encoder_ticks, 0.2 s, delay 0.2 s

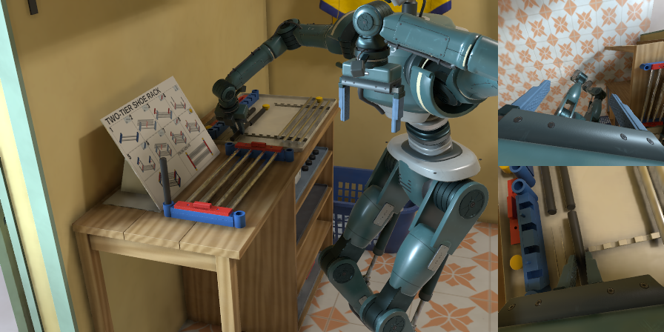R joints 73 79 -102 88 69 -85 -34, 316 -582 31, -32 -38 -87, -76 65 0, 18. L joints 144 70 -112 127 -58 103 -94, 300 279 352, -1 0 -100, 48 -88 0, 110. Torso joints 382. Base. Camera 898 1272 784, -29 -86 -42, -94 34 -5
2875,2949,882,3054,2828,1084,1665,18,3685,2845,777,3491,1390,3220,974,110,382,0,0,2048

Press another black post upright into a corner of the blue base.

2942,2988,950,3158,2842,947,1677,9,3685,2845,776,3491,1390,3220,974,110,382,0,0,2048
